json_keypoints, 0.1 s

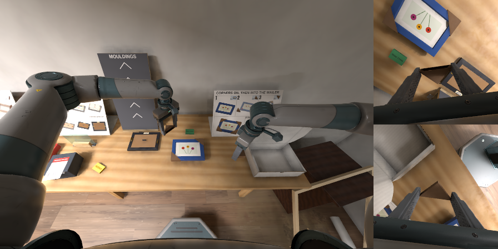R 462 -261 141, 0 0 -100, -70 71 0, 76. L 612 99 142, 0 0 -100, -71 71 0, 76. Base. Head 0 48. Camera 135 -1 713, 67 0 -75, 0 -100 0
{"right": {"points": [461.6, -260.4, 261.2, 495.1, -294.6, 141.2, 428.1, -226.6, 141.2]}, "left": {"points": [611.8, 99.2, 261.6, 578.3, 133.3, 141.7, 645.6, 65.6, 141.6]}, "base": [0.0, 0.0, 0.000], "head": [0.001, 0.839]}

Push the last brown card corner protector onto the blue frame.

{"right": {"points": [461.5, -256.2, 261.3, 493.4, -288.8, 141.3, 429.4, -223.8, 141.3]}, "left": {"points": [611.8, 99.8, 257.4, 579.8, 132.3, 137.4, 644.1, 67.6, 137.4]}, "base": [0.1, 0.0, 0.000]}
